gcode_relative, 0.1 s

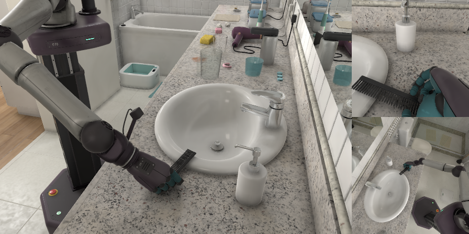R 685 121 857, -21 51 -84, 92 38 0, 18, tips 18 20 107, 18 63 108, 6 44 68, -10 41 60, -21 40 54. Camera 1200 -149 1425, -74 41 -54, 49 87 -1

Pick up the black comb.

G91 G1 X0.4 Y0.0 Z-0.2 A0.0 B0.0 C0.0 S25.3
M100 (thumb) 0.1 -2.2 0.0
M100 (index) -0.1 2.1 -0.7
